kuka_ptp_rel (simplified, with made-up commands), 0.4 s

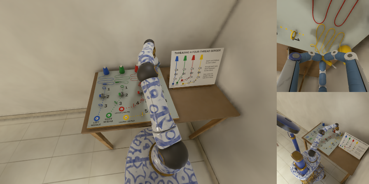R joints -17 58 -42 52 19 71 -4, 692 -80 859, 8 -29 -95, 99 -12 12, 9, tips 0 -12 131, 12 5 132, -12 6 132. Torso joints 410. Base. Head -7 51. Camera 16 142 1428, 62 -7 -78, -11 -99 0

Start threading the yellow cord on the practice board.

PTP_REL {A1 0.47, A2 0.01, A3 -1.13, A4 0.02, A5 3.69, A6 0.16, A7 13.56}
GRIP(7.1)
